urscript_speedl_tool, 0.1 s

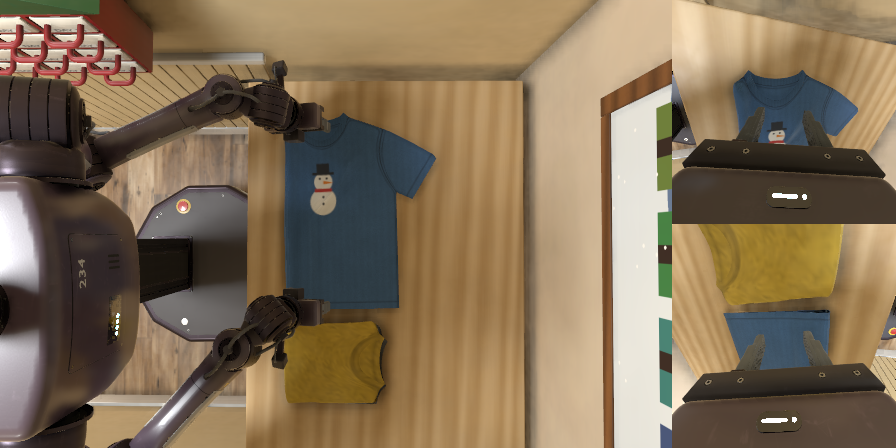R -78 1193 -140, 30 95 -1, -95 30 0, 55. L -77 1192 236, 31 95 0, 95 -31 1, 55. Base. Camera 2092, -2 100 3, 100 2 0

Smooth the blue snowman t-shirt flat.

speedl(in_tool([-0.004, -0.103, 0.022, -0.29, 0.00, -0.01]), a=5) # right
rq_move(127) # right
speedl(in_tool([-0.004, 0.104, 0.029, 0.28, -0.02, 0.07]), a=5) # left
rq_move(128) # left
set_base([0.000, 0.000, 0.00])
